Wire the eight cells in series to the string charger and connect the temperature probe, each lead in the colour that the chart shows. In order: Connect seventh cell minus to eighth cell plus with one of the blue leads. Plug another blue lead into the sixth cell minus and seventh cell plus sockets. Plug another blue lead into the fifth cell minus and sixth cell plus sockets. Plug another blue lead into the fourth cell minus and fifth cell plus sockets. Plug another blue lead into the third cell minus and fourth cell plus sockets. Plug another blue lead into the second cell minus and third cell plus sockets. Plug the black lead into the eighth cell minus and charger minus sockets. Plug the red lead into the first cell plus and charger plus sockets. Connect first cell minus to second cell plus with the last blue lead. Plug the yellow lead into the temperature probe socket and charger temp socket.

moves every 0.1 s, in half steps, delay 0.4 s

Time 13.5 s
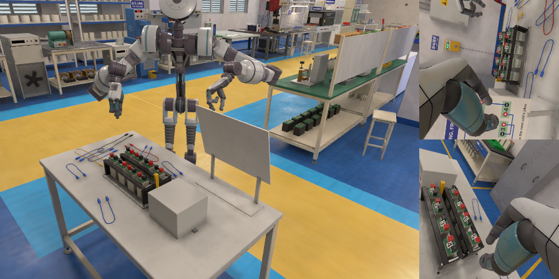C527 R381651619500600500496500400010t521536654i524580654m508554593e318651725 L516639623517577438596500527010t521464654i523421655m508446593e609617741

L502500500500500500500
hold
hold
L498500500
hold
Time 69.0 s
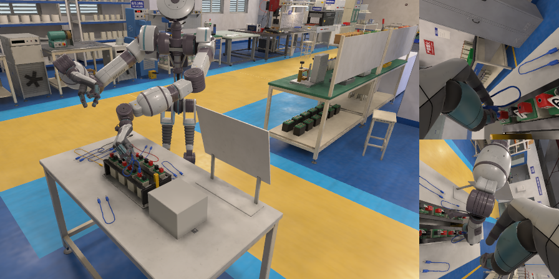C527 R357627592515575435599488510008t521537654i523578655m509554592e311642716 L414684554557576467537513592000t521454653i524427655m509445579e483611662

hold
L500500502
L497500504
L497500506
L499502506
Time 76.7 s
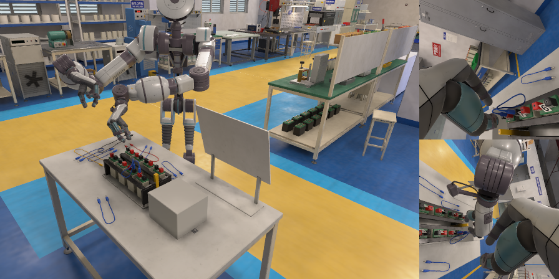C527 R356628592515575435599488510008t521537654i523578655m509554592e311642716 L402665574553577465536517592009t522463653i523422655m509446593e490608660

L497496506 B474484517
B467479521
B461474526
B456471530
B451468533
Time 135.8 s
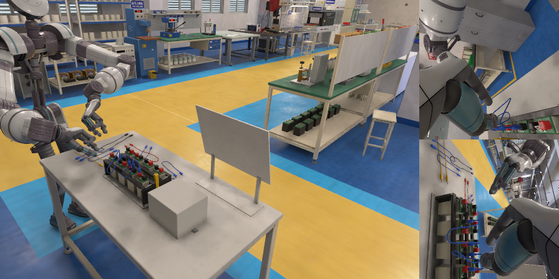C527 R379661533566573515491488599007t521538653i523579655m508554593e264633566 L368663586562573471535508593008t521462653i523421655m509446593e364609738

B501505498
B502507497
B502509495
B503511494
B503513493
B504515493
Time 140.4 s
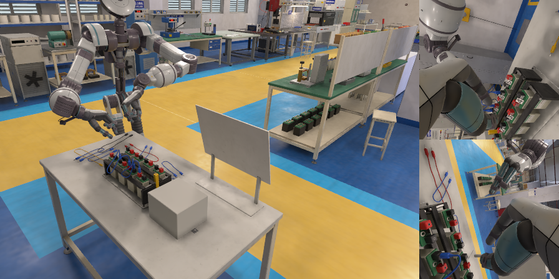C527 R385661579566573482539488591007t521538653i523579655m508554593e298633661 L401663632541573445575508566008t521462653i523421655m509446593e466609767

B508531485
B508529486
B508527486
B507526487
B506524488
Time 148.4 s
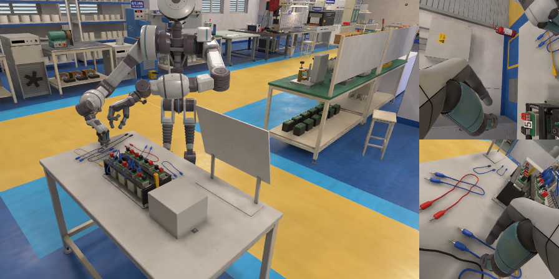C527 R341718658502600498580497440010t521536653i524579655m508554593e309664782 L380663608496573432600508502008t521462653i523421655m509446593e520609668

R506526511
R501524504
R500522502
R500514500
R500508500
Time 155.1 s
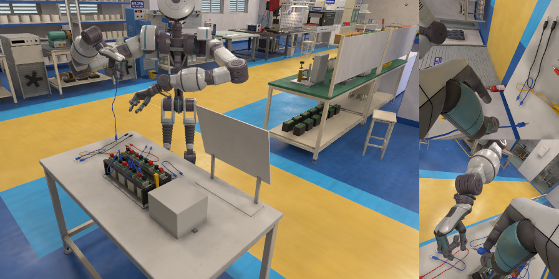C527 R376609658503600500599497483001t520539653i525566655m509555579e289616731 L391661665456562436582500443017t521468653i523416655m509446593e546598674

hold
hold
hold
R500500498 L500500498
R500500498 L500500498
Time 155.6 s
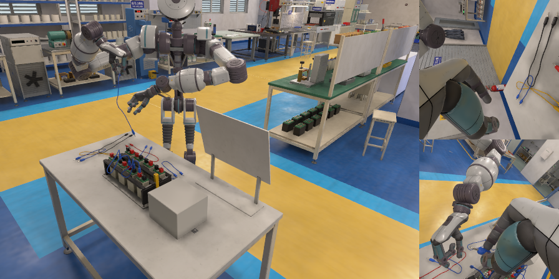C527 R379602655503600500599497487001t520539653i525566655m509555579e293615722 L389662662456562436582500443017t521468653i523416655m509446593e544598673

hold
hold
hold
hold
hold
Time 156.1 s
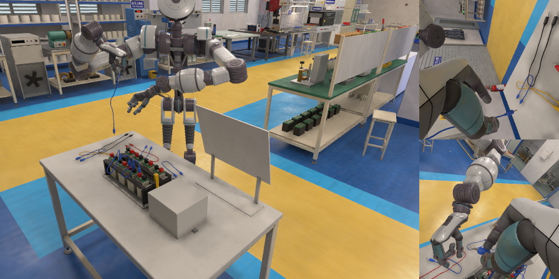C527 R379602654503600500599497487001t520539653i525566655m509555579e293615722 L389662661456562436582500443017t521468653i523416655m509446593e544598673

hold
hold
hold
hold
hold
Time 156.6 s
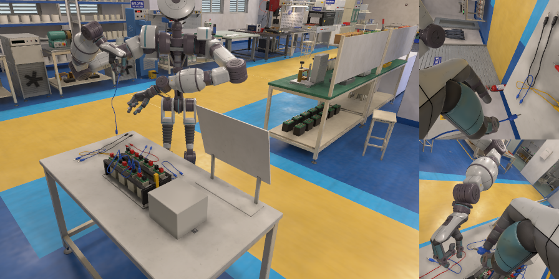C527 R379602654503600500599497487001t520539653i525566655m509555579e293615722 L389662661456562436582500443017t521468653i523416655m509446593e544598673

hold
hold
hold
hold
hold
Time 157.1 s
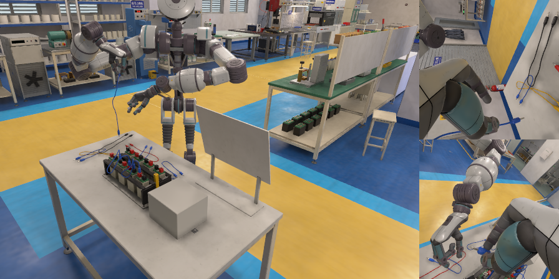C527 R379602654503600500599497487001t520539653i525566655m509555579e293615722 L389662661456562436582500443017t521468653i523416655m509446593e544598673

hold
Rt503514497m500501499
hold
hold
hold
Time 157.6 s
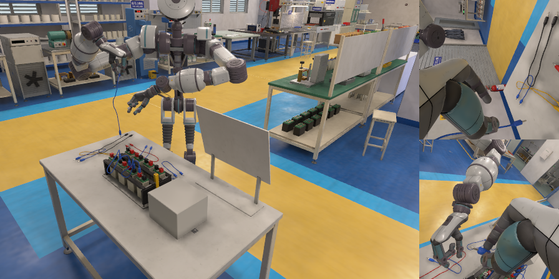C527 R379602654503600500599497487001t520539653i525566655m509555579e293615722 L389662661456562436582500443017t521468653i523416655m509446593e544598673

hold
hold
hold
hold
hold
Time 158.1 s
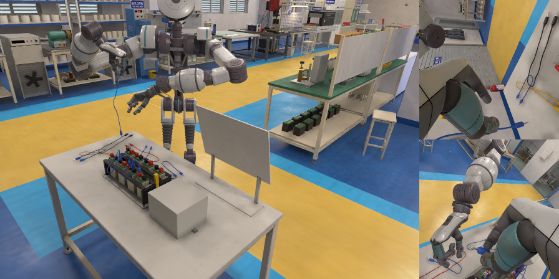C527 R379602654503600500599497487001t521539653i525566655m509556578e293615722 L389662661456562436582500443017t521468653i523416655m509446593e544598673

hold
hold
hold
hold
hold
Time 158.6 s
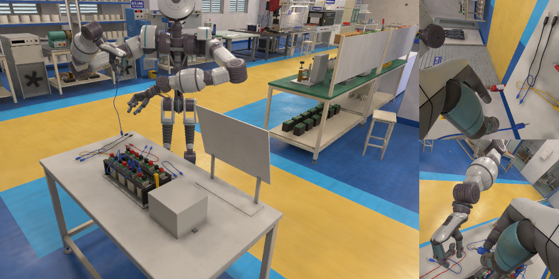C527 R379602654503600500599497487001t521539653i525566655m509556578e293615722 L389662661456562436582500443017t521468653i523416655m509446593e544598673

hold
hold
hold
hold
hold
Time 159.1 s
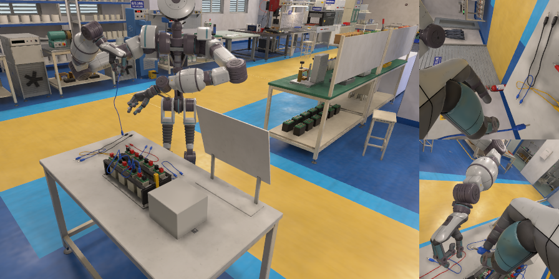C527 R379602654503600500599497487001t521539653i525566655m509556578e293615722 L389662661456562436582500443017t521468653i523416655m509446593e544598673

hold
hold
hold
hold
hold
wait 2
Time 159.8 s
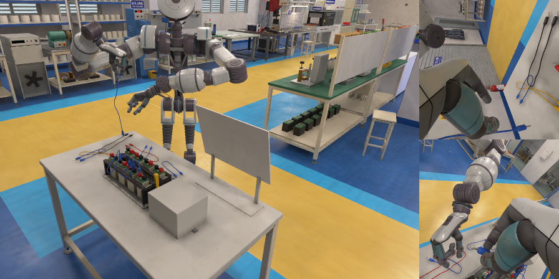C527 R379602654503600500599497487001t521539653i525566655m509556578e293615722 L389662661456562436582500443017t521468653i523416655m509446593e544598673

hold
L497506495500494500500
L491512492502488498500
L484522487507478497500
L477526480507470495500
L473534477509466495500
L473532477509464495500
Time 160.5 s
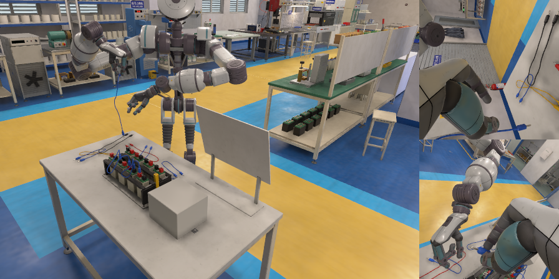C527 R379602655503600500599497487001t521539653i525566655m509556578e293615722 L389663661457563435584500446017t521468653i523416655m509446593e543599673

L474534475507464493500
L474534475507464493500
L474534475507464495500
L474534475509464495500e433542503
L474532475507464495500
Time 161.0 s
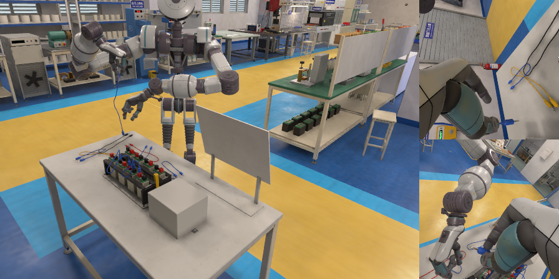C527 R379602654503600500599497487001t521539653i525566655m509556578e293615722 L384671655479570431596500470017t521468653i523416655m509446593e534616674

L476530474507468495500
L485528471505478497500
R500500500 L495524467502488498500
L502520466
L503518468500498500500
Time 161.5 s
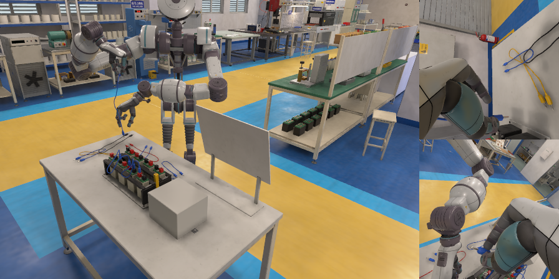C527 R379602654503600500599497487001t521539653i525566655m509556578e293615722 L378680649504575434600496501017t521468653i523416655m509446593e517627674

L502512476
L503510484
hold
L500502498
hold
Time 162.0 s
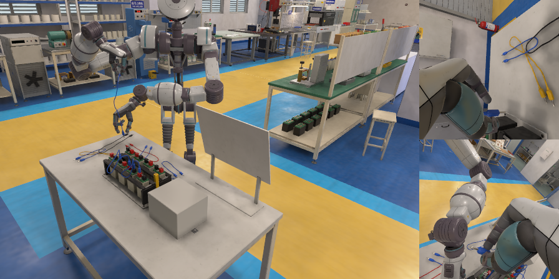C527 R379602654503600500599497487001t521539653i525566655m509556578e293615722 L377685640510577436599495510017t521468653i523416655m509446593e512631675

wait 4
Lt501496500i501505500
Lt501495500i501506500
Lt501495500i501506500
Lt500496500i500506500
Lt500496500i501506500
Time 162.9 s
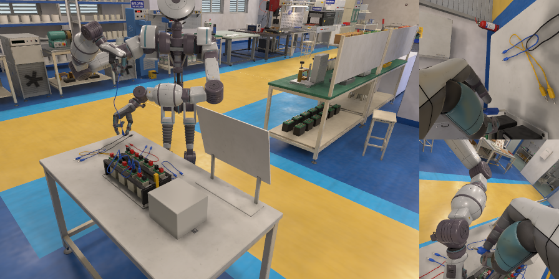C527 R379602654503600500599497487001t521539653i525566655m509556578e293615722 L377686639510576436599495510017t521468653i523416655m509446593e512631675

Lt500496500i501506500
Lt500496500i501506500
Lt500496500i501506500
Lt499496500i500506500
Lt500496499i500505498m500500499
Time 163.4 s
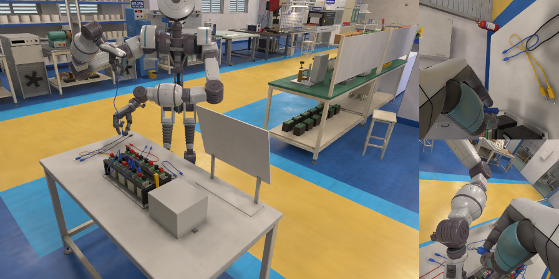C527 R379602654503600500599497487001t521539653i525566655m509556578e293615722 L377686639510576436599495510006t522462653i524425655m509446593e512631675

Lt501491497i501509496m500500496
Lt502487495i502512494
Lt502487496m500500496
Lt502487496i502513496m500500496
Lm500500496
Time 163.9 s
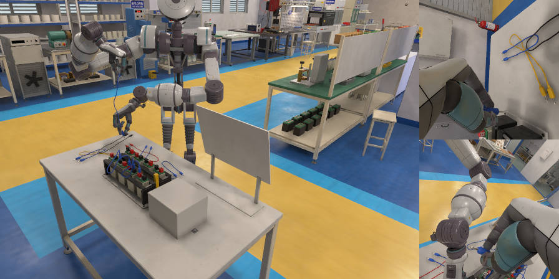C527 R379602654503600500599497487001t521539653i525566655m509556578e293615722 L377686639510576436599495510000t521459654i524430656m509446593e512631675

Lm500500496
hold
Lm500500496
hold
R496504497498496500500 L506496503500502500500m500500496
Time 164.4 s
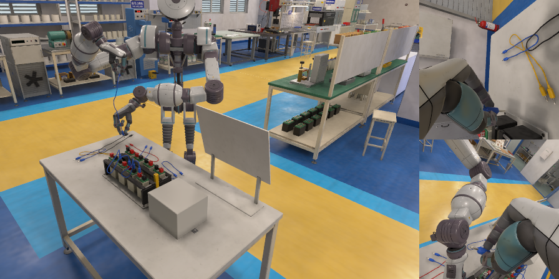C527 R379602654503600500599497487001t521539653i525566655m509556578e293615722 L377686639510576436599495510000t521458653i524431655m509446586e512631675

R487512492496494499500 L513486510
R475524482490488498500 L527472523500506502500m500499498e535482496
R460540471485482495500 L542454537499510504500e560472496
R451552466479476494500 L553442547499512504500
R449558465477472494500 L557434550501514504500
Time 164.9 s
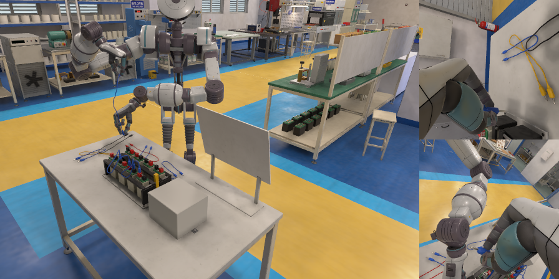C527 R378603654504600499599496489001t521539653i525566655m509556578e293615723 L378686639510576436599495509000t521458653i524431655m509446580e512631675

R454558470477472494500 L549434545501514504500
R463560476477472494500 L539432535501514504500
R473562481477472494500 L530432529501514504500e549448496
R476562484477472494500 L526430527501514504500
R480562487476472496500 L524432524501514504500
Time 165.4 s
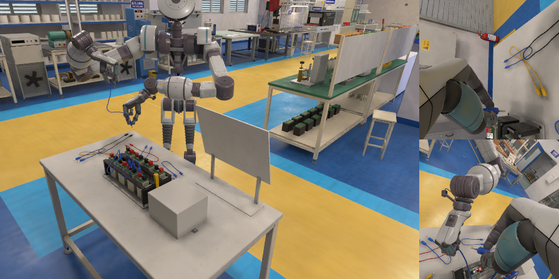C527 R367615645511598484599491509001t521539653i525566655m509556578e292621729 L389672650500576435600498499000t521458653i524431655m509445579e527625675

R481562491476472496500 L520432524501514504500
R489562494477472494500 L514430516501514504500
R496562499477472494500 L506430511501516504500
R501564504477472494500 L499430506501516504500
R503564507477472494500 L496428501501516504500e515434492
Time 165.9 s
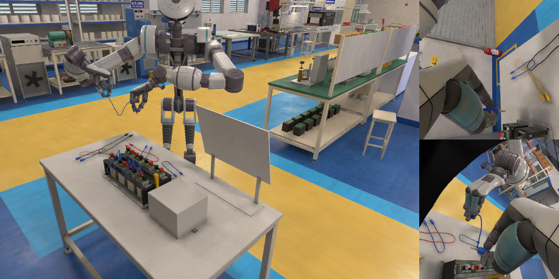C527 R361631640523592467593490536001t521539653i525566655m509556578e292630737 L396655658489576436599503486000t521458653i524431655m509445579e540613675

R507564507477472494500 L494428501501516506500e513432494
R511564508479474494500 L492430499501514506500
R518560515482478497500 L485434493501514504500
R529556523488486498500 L474438486501514504500
R538548529494492499500 L463444478501512504500
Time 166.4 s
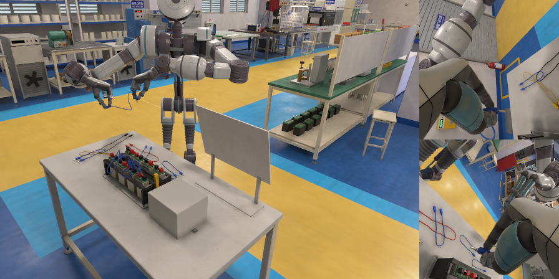C527 R361647640539581456580494560001t521539653i525566655m509556578e296640744 L397636660477576439596507473000t521458653i524431655m509445579e547599674

R545544534 L456452472501510504500
R540534529 L462460473501508504500
R529524523 L473474481502506502500
R516512513t501507498i501494498 L486484489
R507504505t499500500i500499500
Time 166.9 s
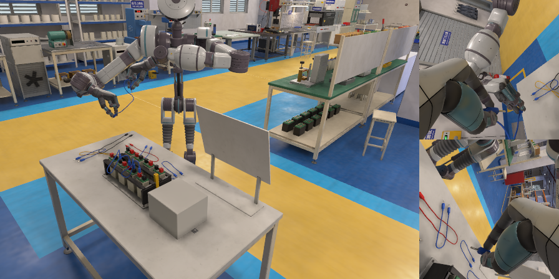C527 R368660645548574453570500571001t521539653i525566655m509556578e299648750 L391622658468575443592511463000t521458653i524431655m509445579e545584672

Rt500499500i500501500
hold
Rt501499500i500501500
Rt500498500i499505500m500499504
Rt501495500i499511500m500499507
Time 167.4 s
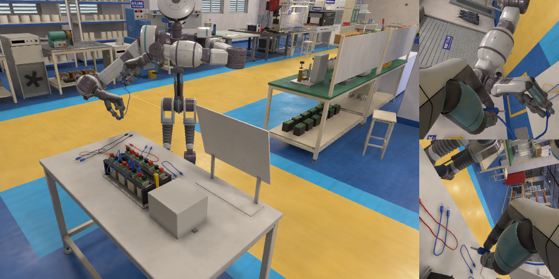C527 R374665650548574453570500571003t520538654i525567655m509556578e301651754 L384615654464575445590512459000t521458653i524431655m509445579e540579670

Rt501497500i499510500m500499505
Rt501500500m500499508 Lt503487497
Rt500502500m500501505
Rt500503500m500502505
Rm500500503
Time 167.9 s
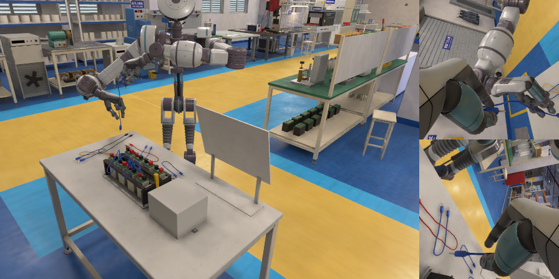C527 R374665650548575453570500571007t520536654i524572655m509555582e301651754 L385615654464575445590513459000t521458653i524431655m509445579e540579670

R498498502498500498500t500498500i499504500m500499504
R495496505495500495500t500495500i499506500m500499502
R488492512491500492500 L500500500
R480486521486500488500
R471482528486500486500
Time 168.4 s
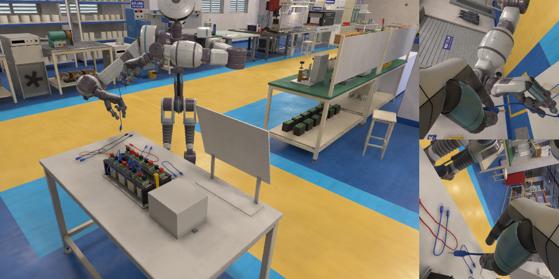C527 R374665650548574453570500571009t521537654i524578655m509555591e301651754 L385615654464575445590513459000t522458653i524431655m509445579e540579670

R464482537488500488500
R466484535493500493500
R475488526
R486492514
R493498505
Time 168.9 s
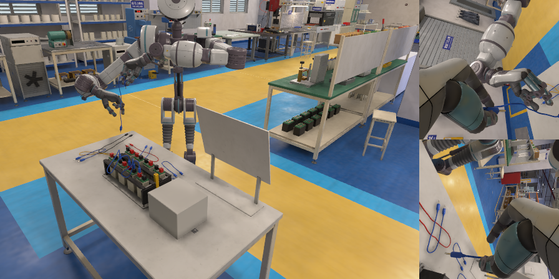C527 R369662654554565447570500571017t521532654i523584655m509554592e300653763 L385615654464575445590513459000t522458653i524431655m509445579e540579670

hold
hold
hold
hold
hold
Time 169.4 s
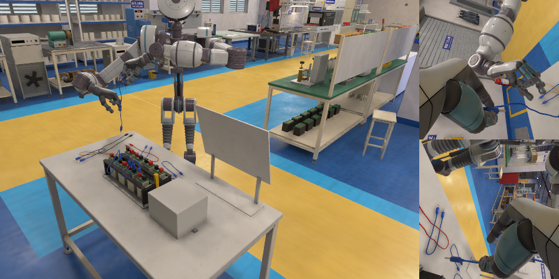C527 R365659659556562445570500571017t521532654i523584655m509554592e298652771 L385615654464575445590513459000t522458653i524431655m509445579e540579670

R500498502
hold
L500500502
hold
hold
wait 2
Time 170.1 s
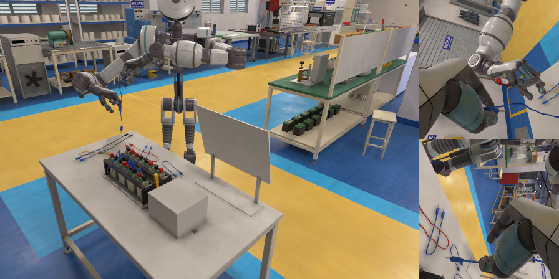C527 R364659659556563445570500571017t521532654i523584655m509554592e298652771 L385615654464575445590513459000t522458653i524431655m509445579e540579670

hold
R504504503500506500500
R510506504500514502500e498500522
R517510507501524504500e500502535
R523512510503532507500e505506543
R527514510505536509500
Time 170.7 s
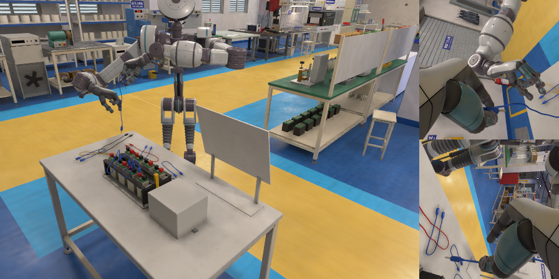C527 R364659659556563445570500571017t521532654i523584655m509554592e298652771 L385615654464575445590513459000t522458653i524431655m509445579e540579670

R527516510505538509500
R529516509505540509500
R529518509503540509500
R529516509503538507500
R529518509505538507500
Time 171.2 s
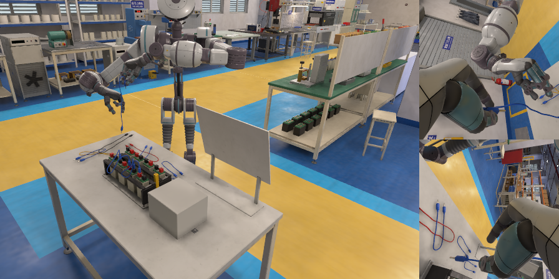C527 R368662660542566437582502557017t521532654i523584655m509554592e298653780 L384615654464575445590513459000t522458653i524431655m509445579e540579670

R527516509505538509500e524526514
R527516507503538509500
R528518503503538509500
R523522496503534507500
R512530476503524505500
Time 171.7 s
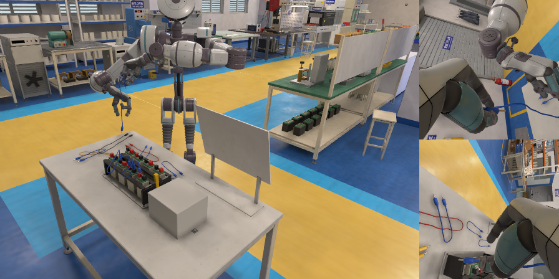C527 R374667662513571431597507525017t521532654i523584655m509554592e301655788 L385615654464575445590513459000t522458653i524431655m509445579e540579670

R499540457502514502500
R492540448e521522471
R490536450e517516472
R491526456e511510471
R492518464
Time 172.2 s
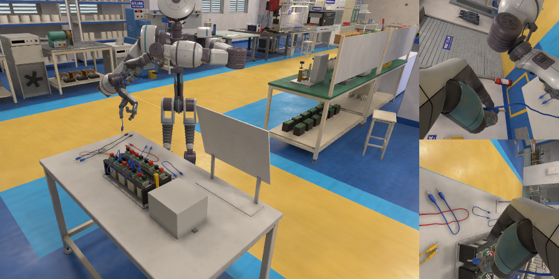C527 R379673661484573434599514492017t521532654i523584655m509554592e310665787 L385615654464575445590513459000t522458653i524431655m509445579e540579670

R494514475
R497506481
hold
R500502498
L500500500
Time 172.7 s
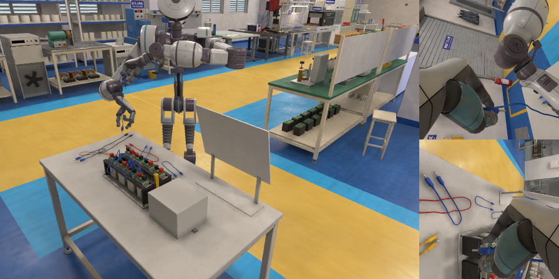C527 R377681650482573435598515490017t521532654i523584655m509554592e313669779 L384615654464575445590512459000t522458653i524431655m509445579e540579670

hold
hold
hold
hold
hold
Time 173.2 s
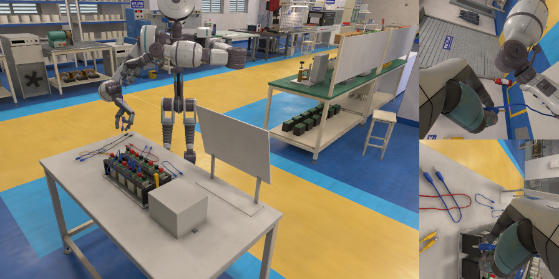C527 R376682647482573434598515490017t521532654i523584655m509554592e314669778 L385615654464575445590513459000t522458653i524431655m509445579e540579670

hold
hold
hold
hold
hold
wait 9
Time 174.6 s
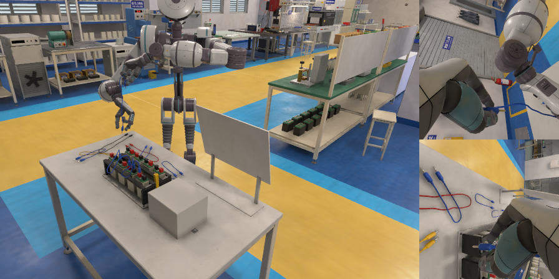C527 R376682647482573434598515490017t521532654i523584655m509554592e314669778 L385615654464575445590513459000t522458653i524431655m509445579e540579670

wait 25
R504502503t500503500i500498500
R508502503t500505499i500497499
R506502503t501509498i501493498m500500498
Rt500503500i500497500m500500501 Lt503487496i502512496
Rt500502501i500498501
Rt500501501i500499501
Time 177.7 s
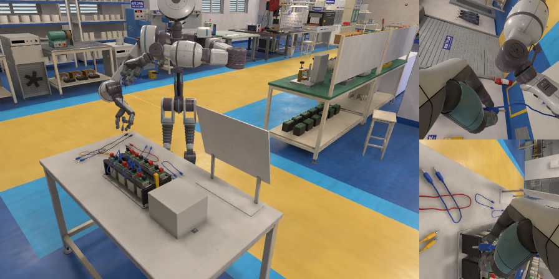C527 R376682647482573434598515490016t521532654i523584655m509554592e314669778 L384615654464575445590513459000t522458653i524431655m509445579e540579670

Rt500504500i501496500
Rt500505500i501495500
Rt499505500i500495500
Rt499504500i500495500
Rt500505500i501495500
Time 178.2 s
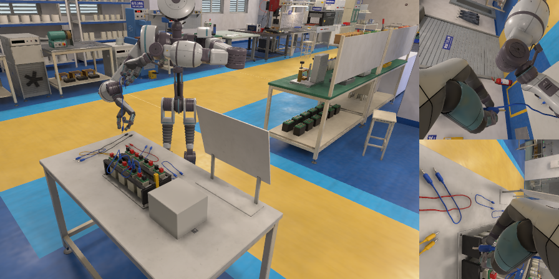C527 R377682647482573434598515490008t522538653i523579655m509554593e314669778 L385615654464575445590513459000t522457653i524430655m509445579e540579670

Rt501503499i501497499m500500499
Rt501508497i501493497m500500496
Rt502513495i502488495
Rm500500496
Rm500500496
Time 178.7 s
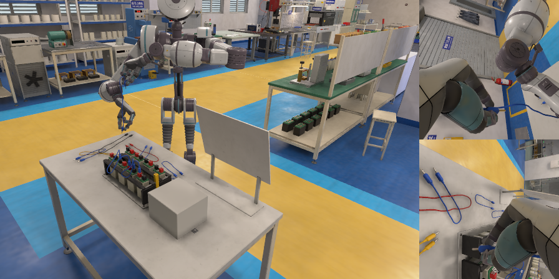C527 R377682647482573434598515490000t521544654i524573656m509554593e314669778 L385615654464575445590513459000t522457653i524430655m509445579e540579670

Rm500500496
Rm500500496
Rm500500496
hold
Rm500500496
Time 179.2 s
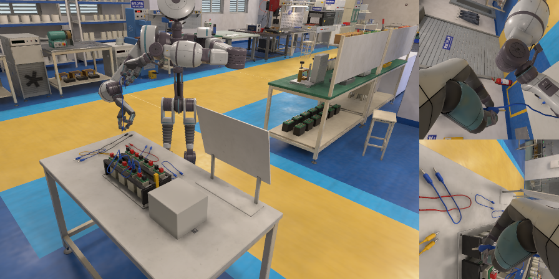C527 R377682647482573434598515490000t521545653i525572654m509555588e314669778 L385615654464575445590513459000t522457653i524430655m509445579e540579670

hold
hold
R502496486m500501498 L504506488500502500500
R503492468501500496500 L510514475500504500500
R504484438499500492500e516510442 L522528453498506500500
